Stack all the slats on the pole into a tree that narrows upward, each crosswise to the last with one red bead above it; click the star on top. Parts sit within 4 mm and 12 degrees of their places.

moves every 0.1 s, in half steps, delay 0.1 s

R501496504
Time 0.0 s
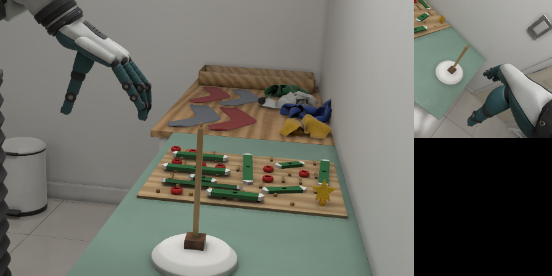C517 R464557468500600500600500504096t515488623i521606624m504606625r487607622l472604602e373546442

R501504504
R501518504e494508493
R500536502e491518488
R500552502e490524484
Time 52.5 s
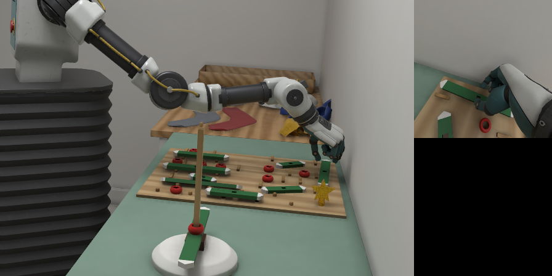C517 R588622623509594533597500476018t515524624i515571625m506543574r490540566l479539560e479577613

R498522500
R496516501
R496506501
hold
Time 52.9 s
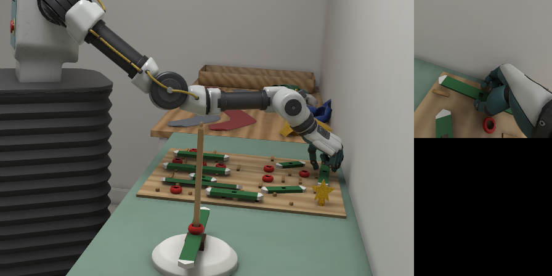C517 R588627623509594532597499475019t515523624i515571625m506544574r490540566l478539560e479578615

hold
Rt500504500i500495500
R498496500
Rt500504500i500495500
Rt500503500i500495500
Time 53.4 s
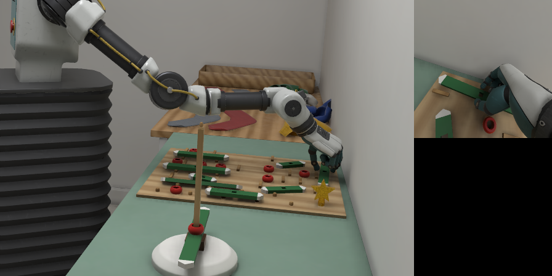C517 R588627623509594532597499475014t515526624i515567625m506543574r490540566l478539560e479578615

Rt500503500i500495500
Rt500503500i500495500
Rt499503500i500495500
Rt500504500i500499500
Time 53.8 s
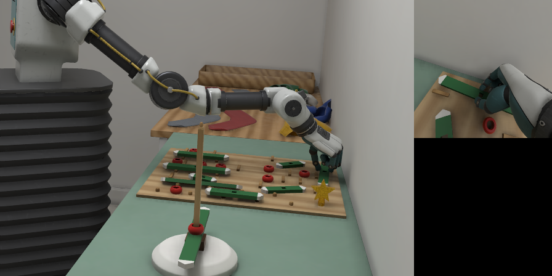C517 R588627623509594532597499475008t515529624i516562626m506544574r490540566l478539560e479577615

R496496501
Rt500502500i500495499
Rt500505498i501491497m500500497r500500498l501500498
Rt500506498i501490497r500500497
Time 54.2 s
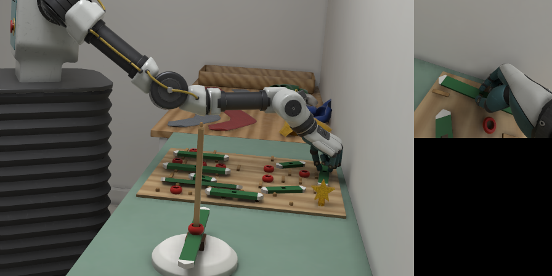C517 R588627623509594532597499475004t515532624i516559625m506544574r490540566l478539560e479578615

Ri501493498m500500497r500500497l501500497
Rm500500497r500500497
Rm500500497r500500497l501500497
Rm500500497r500500497
hold
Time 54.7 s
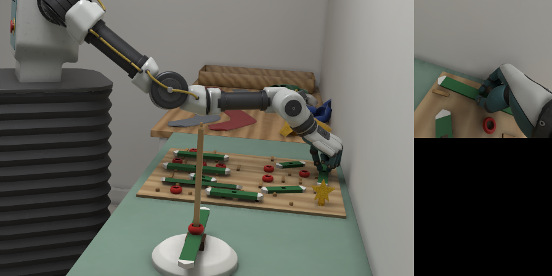C517 R588627623509594532597499475003t515533624i516557625m506544570r490540562l479539556e479577615

Rm500500497r500501497l500500498
R496490501
R496478501
R498452499m500500497r499501499l500501499
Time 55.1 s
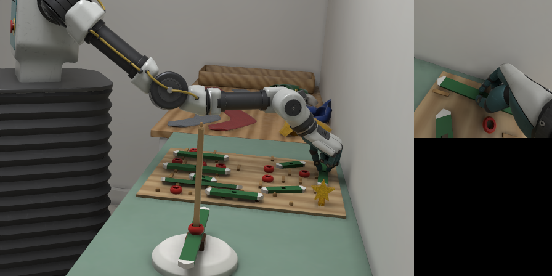C517 R588627623509594532597499475003t515532624i516557625m506544567r490541558l479539553e479578615

R495426497
R491404490500504500500
R487392480500510500500m500501499r500501499l500501499
R483384473500516500500t501507499i501493498
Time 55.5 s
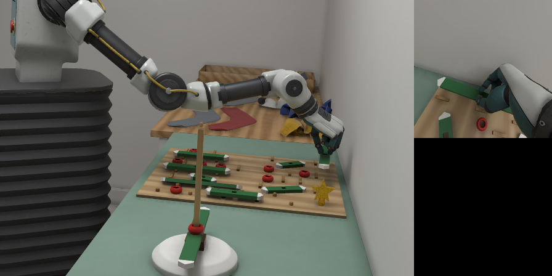C517 R588612621510594532596499473003t515532624i516557625m507544564r490541558l478540552e479578612

R482384467500518500500t501508498i502491497r500501499l500501499
R480386466500518500500t501510497i502490496r500501499
R479386464500518502500t501512496i502488495m500500499
R479384464502518501500t502514496i502487495
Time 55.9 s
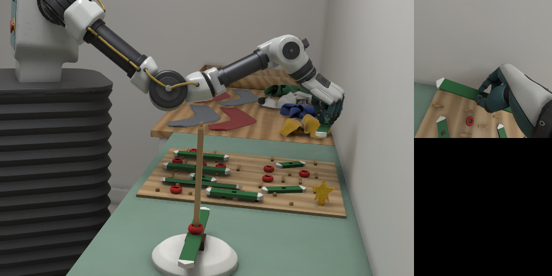C517 R584589614514594531592499461003t515532624i517556625m507545563r490543556l478541551e480576607

R481384463500518500500t502516495i502485494
R480384466500518500500
R480384466500518500500t501510497i501490496
R480388468500516500500t501506498i501494498
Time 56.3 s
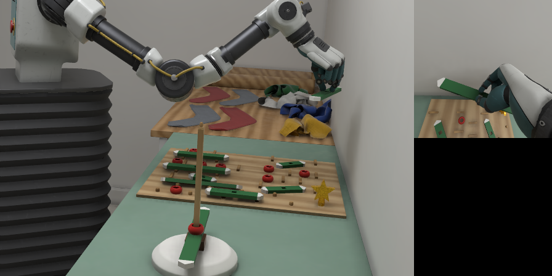C517 R581566606518594529586500450003t515532624i516556625m507545563r490543556l478541551e484569604

R482392467500516500500
R483410473500514502500m500500501
R488436482500510502500
R492464492
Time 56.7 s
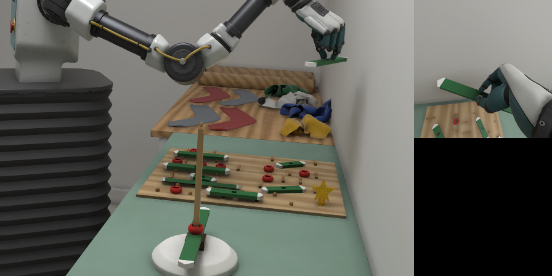C517 R578546600520594528580500441003t515532624i516556625m507545563r490543556l478541551e490558604

hold
hold
hold
hold
hold
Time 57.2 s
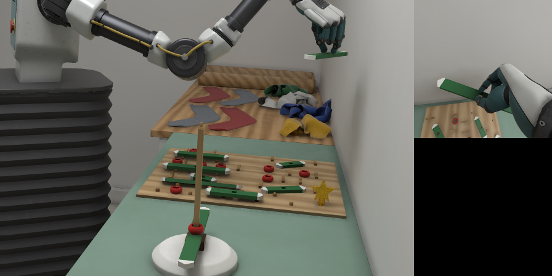C517 R578544599520594528580501440003t515532624i516556625m507545563r490543556l478541551e491555604

R497494503
hold
R497496503
hold
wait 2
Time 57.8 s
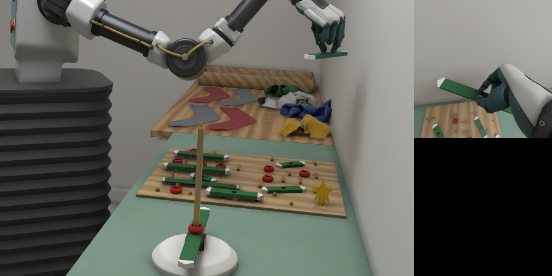C517 R578544599520594528580500440003t515532624i516556625m507545563r490543556l478541551e491555605

B499500497
B496499487
B491498472
R493494497500502498500 B486497457
B482497444
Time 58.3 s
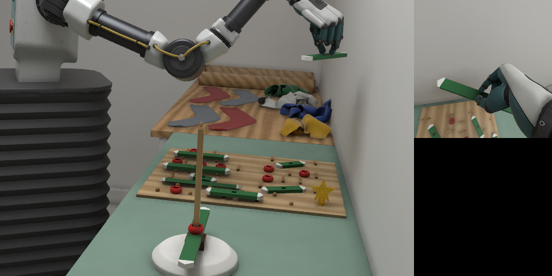C517 R575544592521594527578500437003t515532624i516556625m507545563r490543556l478541551e487555600

B479497434
B477496428
B475496424
B475496423
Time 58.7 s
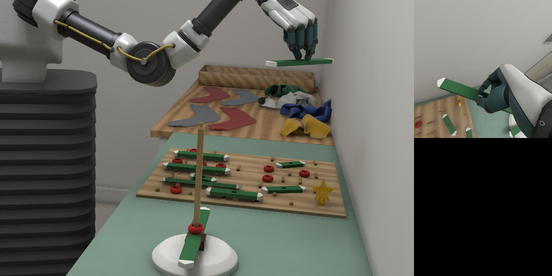C517 R552544555526594522564500423003t515532624i516556625m507545563r490543556l478541551e468556579

B477497426
B479497432
B481497441
R501496504t501507498 B485497454
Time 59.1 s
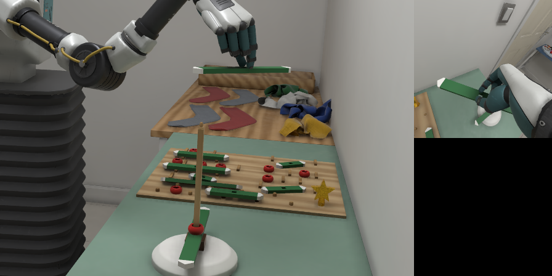C517 R518544519530594516547500412003t515532624i516556625m507545563r490543556l478541551e442556560

Rt501506498 B490498468
Rt501507498 B495499483
Rt501506499
Rt501507498
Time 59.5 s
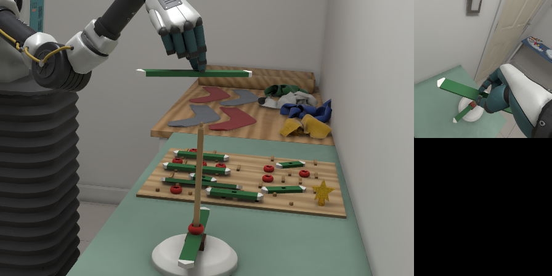C517 R499544504532594513538500407003t515532624i516556625m507545563r490543556l478541551e427556553

Rt501506499
hold
Ri501494498
hold
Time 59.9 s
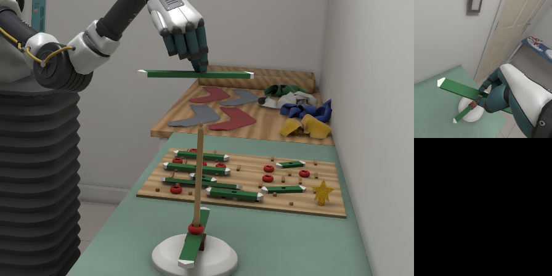C517 R500544504532594513538500407003t515532624i516556625m507545563r490543556l478541551e427556553

hold
hold
hold
hold
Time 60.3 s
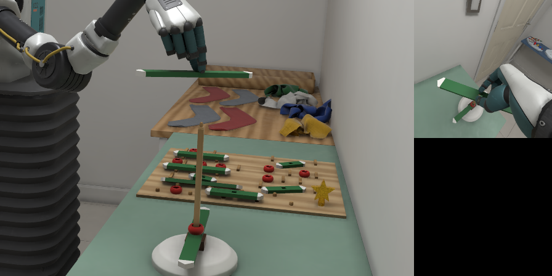C517 R499544504532594513538500407003t515532624i516556625m507545563r490543556l478541551e427556553

R495498497500506500500
R493502489500512500500
R489510480500524500500
R487516472500532500500
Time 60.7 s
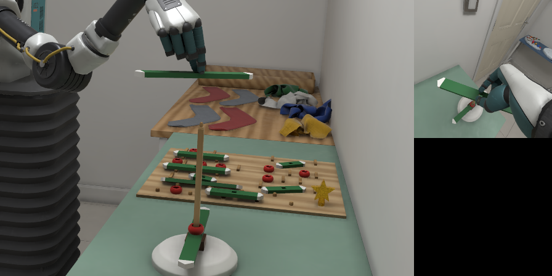C517 R499544503532594512534500406003t515532624i516556625m507545563r490543556l478541551e427556553

R486520468500538500500
R486518466498540500500
R485518469498538500500
R487516470500536500500
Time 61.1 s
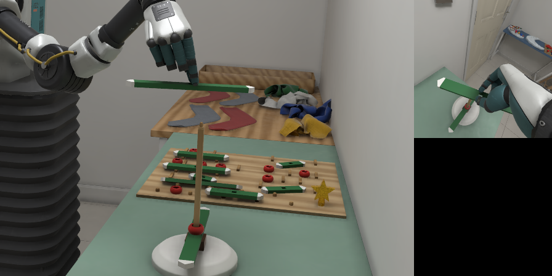C517 R497549496534594503510500400003t515532624i516556625m507545563r490543556l478541551e428556554

R488512476500528500500
R492506485500520500500
R495502495
hold
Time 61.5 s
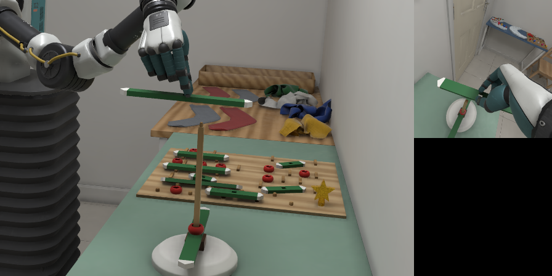C517 R495552490534594496489500401003t515532624i516556625m507545563r490543556l478541551e429556555

R497496503498500500500
hold
R499494502
hold
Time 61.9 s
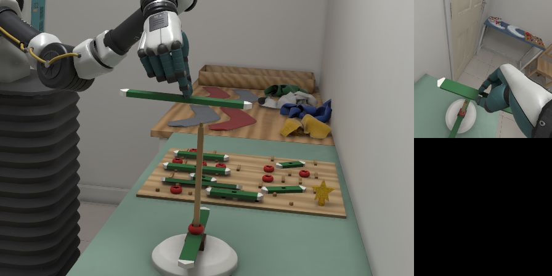C517 R495553490534594496488500401003t515532624i516556625m507545563r490543556l478541551e429556555

hold
hold
R505500505501502498500
R514504509503502495500
R525512513504502491500
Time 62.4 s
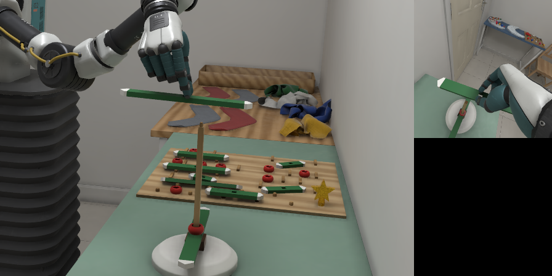C517 R495553490534594496487500401003t515532624i516556625m507545563r490543556l478541551e429555555

R529518512506502488500
R521526510504502493500
R510528506
R501528504
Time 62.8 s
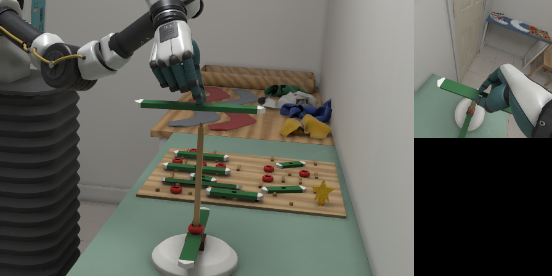C517 R501557492539592498486504401003t515532624i516556625m507545563r490543556l478541551e430556557

R499524502
R499518502
R497516503
R497514503
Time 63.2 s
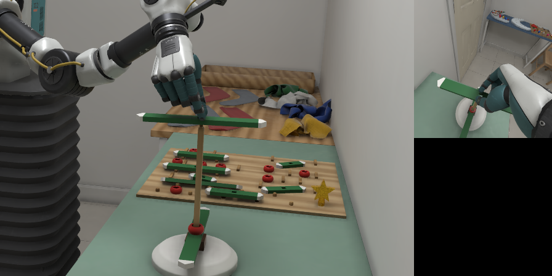C517 R502563492540592498486504401003t515532624i516556625m507545563r490543556l478541551e429559558

R499510502
R499506502
hold
R497496503
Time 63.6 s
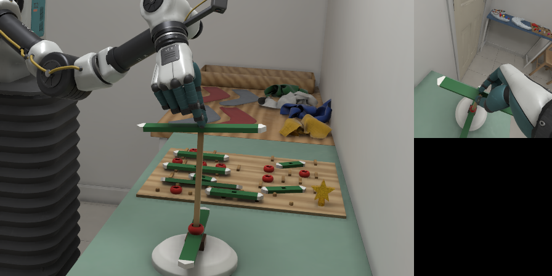C517 R502566492540592499486504401003t515532624i516556625m507545563r490543556l478541551e428561558

hold
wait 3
R497494503
hold
hold
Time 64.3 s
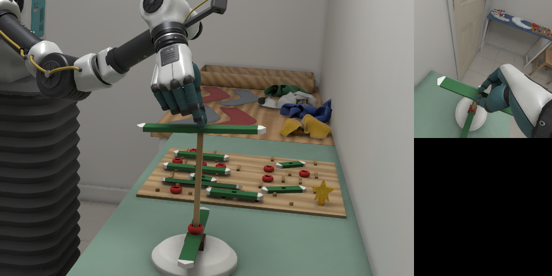C517 R501566492540592498486504401003t516532624i516556625m507545563r490543556l478541551e428561558

hold
R497510503
R497528503
R497558503
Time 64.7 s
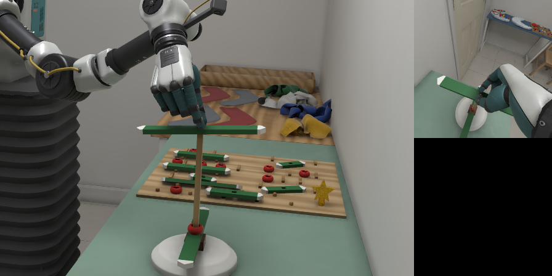C517 R501568492539592498486504401003t516532624i516556625m507545563r490543556l478541551e428562558

R499576502t500506498
R499592502t500507498i501494498
R499592502t500506498
R499594502
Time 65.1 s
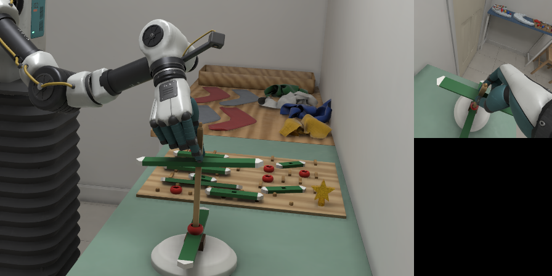C517 R501584492539592498486504401003t516532624i516556625m507545563r490543556l478541551e423569558

R499592502
R499588502
R499580502
R499558502
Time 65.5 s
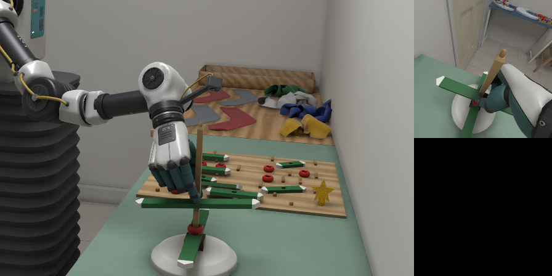C517 R501603492539592499486504401003t516532624i517556625m507545563r490543556l478541551e419576561

R499534502
R497514503
hold
hold
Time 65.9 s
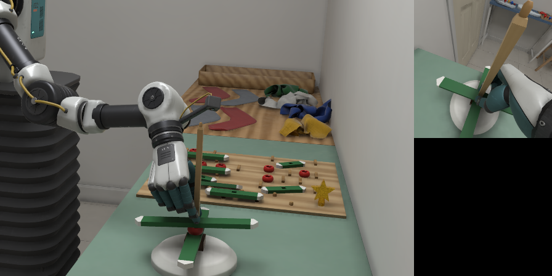C517 R501610492540592498486504401003t516532624i517556625m507545563r490543556l478541551e418578562

R499496502i500495498
Rt500502499i500500499m500500502r500499502l500500501
Rt500494500i499510500m500497505r500498506l500499503
Rt500489501i499516501m500499506r500499506l500499505
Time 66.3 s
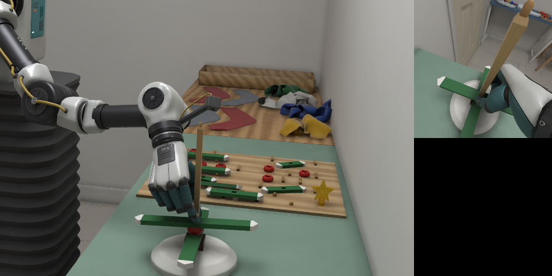C517 R501610492539592498486504401004t516532624i516557625m507545565r490542557l478541552e418578562

Rt500489501i499515501r500499504l501499504
Ri499509500m500500503r500500502
Rm500500502r500500502l500500502
Rm500500504r500500502l500500502
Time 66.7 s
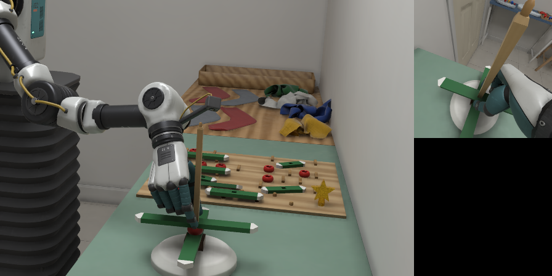C517 R501611492539592499486504401022t515521625i515573625m507543570r490541563l478540557e418578562

Rr500500502
hold
Rr500499501l501499501
Rr500499501
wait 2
R497492503
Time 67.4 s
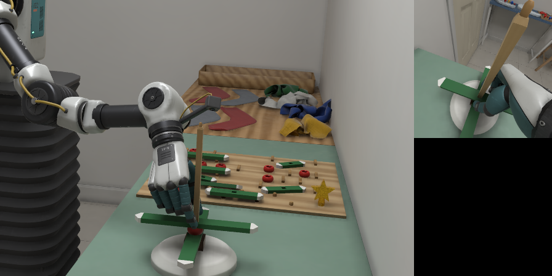C517 R501610492539592498486504401023t515520625i515574625m507544574r490540566l479539559e418578562

R493482504
R484468504
R464454506
R446444508
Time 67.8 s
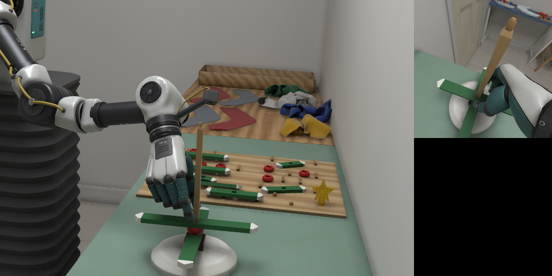C517 R499607492540592498486504401023t515520625i515574625m507544574r490540566l479539559e417578561

R446432508
R461418509
R481400506
R493388504
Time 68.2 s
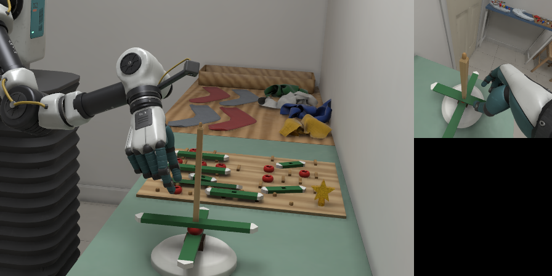C517 R490593493540592498486504401023t515520625i515574625m507544574r490540566l479539559e409580556

R499378502
R499378502
R496380501
R496392501
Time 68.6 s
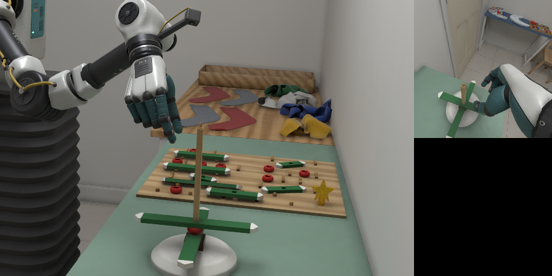C517 R490569494540592498486504401023t515520625i515574625m507544574r490540566l479539559e416572553

R499416502
R499444504
R499472502
hold
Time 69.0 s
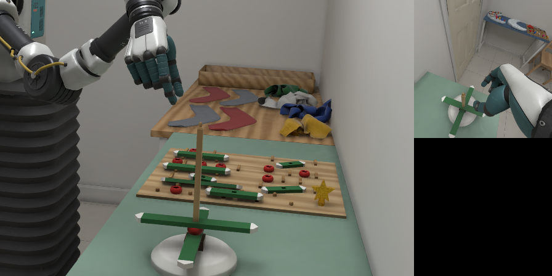C517 R490554494539592498486504401023t515520625i515574625m507544574r490540566l479539559e423562552

R499496502
hold
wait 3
R499498502
hold
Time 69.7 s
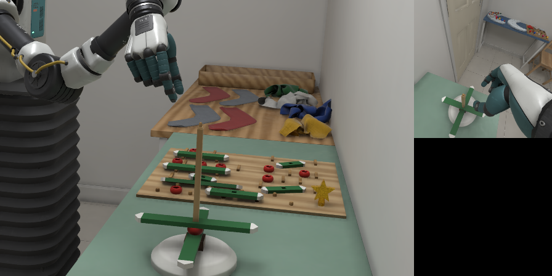C517 R490554493539592498486504401023t515520625i515574625m507544574r490540566l479539559e423562552

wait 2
B500500501
B502503508
B504509520
B507515536
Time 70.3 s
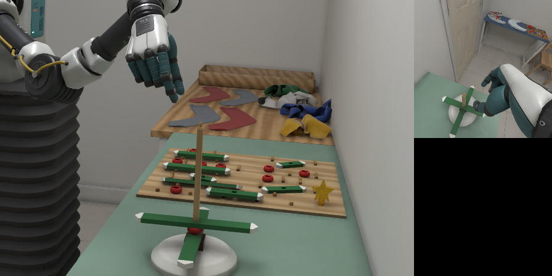C517 R491554494540592499487504401023t515520625i515574625m507544574r490540566l479539559e424562553

B510521550
B512526562
B513530569
R499496502 B514532574
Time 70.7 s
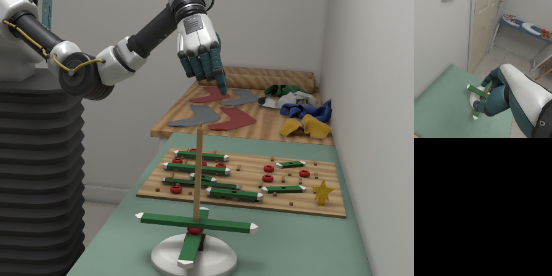C517 R515554520539592504500504400023t515520625i515574625m507544574r490540566l479539559e441562569

B515533577
B514532576
B513529571
B512525562
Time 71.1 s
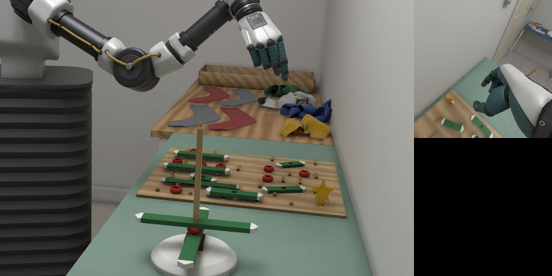C517 R547554568537592512522504402023t515520625i515574625m507544574r490540566l479539559e464562599

B510522552
B507516538
B504510523
hold
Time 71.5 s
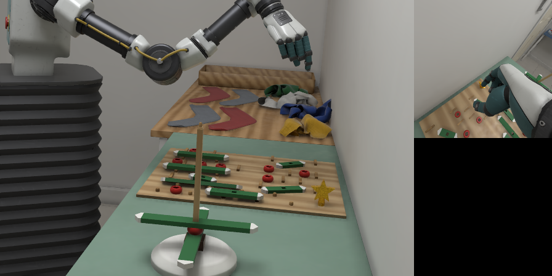C517 R563554605535592518536504407023t515520625i515574625m507544574r490540566l479539559e475562623

hold
hold
hold
hold
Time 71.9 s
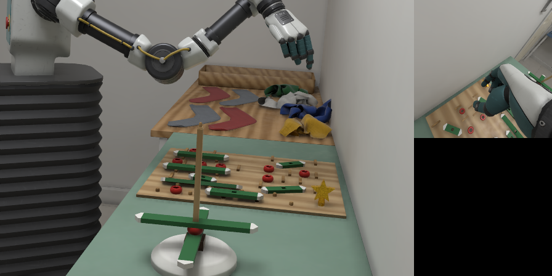C517 R564554607535592519537504407023t515520625i515574625m507544574r490540566l479539559e476562625

hold
hold
hold
hold
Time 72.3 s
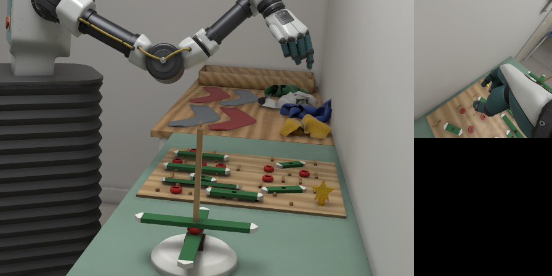C517 R564554609535592518538504407023t515520625i515574625m507544574r490540566l479539559e476562626

hold
R499510502
R499526506
R502556510498500500500
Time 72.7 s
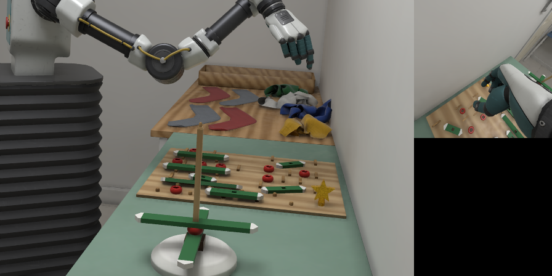C517 R564555608535592518538504407023t515520625i515574625m507544574r490540566l479539559e476562626

R507578511496500501500
R509598512
R509602512496502501500
R507602513
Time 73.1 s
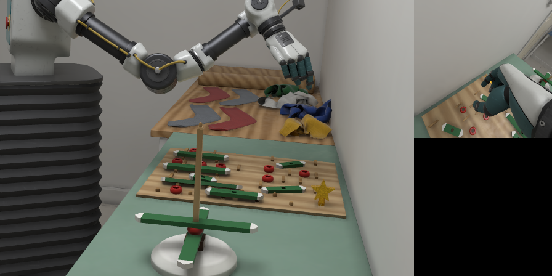C517 R566570610534592517538503407023t515520625i515574625m507544574r490540566l479539559e472570626

R508604515497500503500
R508604515497500503500
R509602512
R507598513498502500500
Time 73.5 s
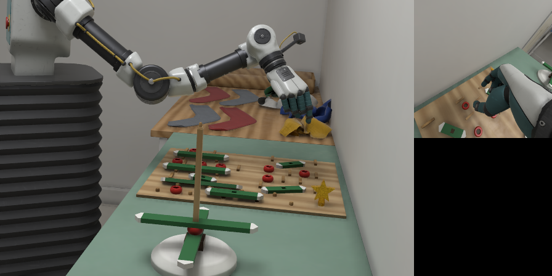C517 R568592613532593515537502407023t515520625i515574625m507544574r490540566l479539559e467577629

R507590511496502501500
R504568509
R501540506
R499516504
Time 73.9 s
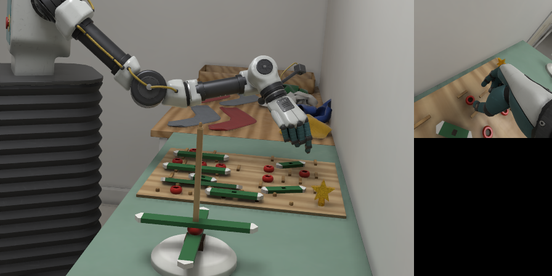C517 R570611614532594512536500407023t515520625i515574625m507544574r490540566l479539559e465581633

hold
hold
R498494500
hold
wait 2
